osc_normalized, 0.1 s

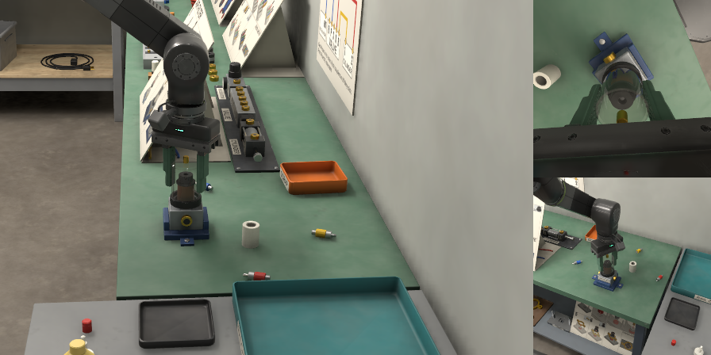R 528 -106 94, 0 0 -100, -85 53 0, 50. Base. Camera 395 -1542 752, 17 90 -41, 98 -17 4

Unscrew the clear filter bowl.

[0.000, 0.000, 0.000, 0.000, 0.000, 0.299, 0.26, 0.000, 0.000, 0.000]
